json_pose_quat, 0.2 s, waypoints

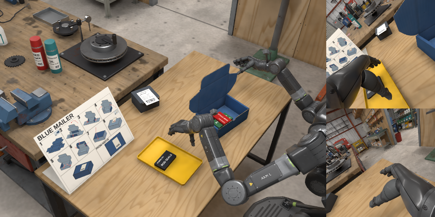R 639 -262 961, 64 61 -47, 69 -73 0, 92, tips 15 -8 124, 20 97 127, 4 101 125, -12 102 121, -28 101 104. L 546 309 907, 4 -3 -100, -100 4 -4, 96, tips 15 9 124, 21 -103 125, 4 -103 126, -13 -103 122, -28 -102 104. Base. Camera -117 1184 2093, 50 -54 -68, -74 -67 0
{"right": {"position": [0.639, -0.262, 0.961], "rotation": [0.189, -0.795, -0.317, -0.481], "gripper": 0.092, "thumb": [0.015, -0.008, 0.124], "index": [0.020, 0.097, 0.127], "middle": [0.004, 0.101, 0.125], "ring": [-0.012, 0.102, 0.121], "little": [-0.028, 0.101, 0.104]}, "left": {"position": [0.546, 0.309, 0.907], "rotation": [0.002, -0.694, 0.720, -0.024], "gripper": 0.096, "thumb": [0.015, 0.009, 0.124], "index": [0.021, -0.103, 0.125], "middle": [0.004, -0.103, 0.126], "ring": [-0.013, -0.103, 0.122], "little": [-0.028, -0.102, 0.104]}, "base": [0.000, 0.000, 0.000]}

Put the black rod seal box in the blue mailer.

{"right": {"thumb": [0.015, -0.008, 0.125], "index": [0.021, 0.102, 0.125], "middle": [0.004, 0.102, 0.125]}, "left": {"position": [0.558, 0.363, 0.896], "rotation": [0.003, -0.728, 0.686, -0.011], "index": [0.021, -0.102, 0.125], "middle": [0.004, -0.103, 0.125], "little": [-0.028, -0.102, 0.103]}}
